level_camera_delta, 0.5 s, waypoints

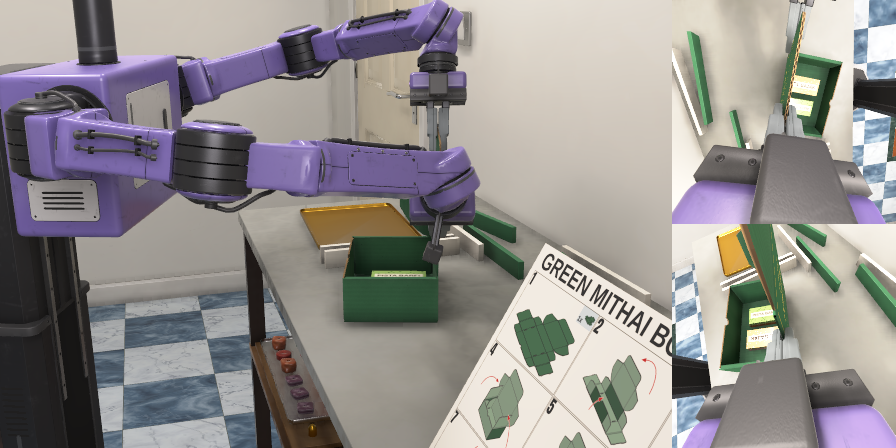R 154 376 1289, 5 57 82, 100 1 -6, 4. L 167 268 1409, -3 94 -33, -100 0 9, 7. Base. Camera 539, -1 27 96, 100 3 0

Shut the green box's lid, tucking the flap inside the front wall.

R500500501500500500502 L493504500499500481494 B500500500
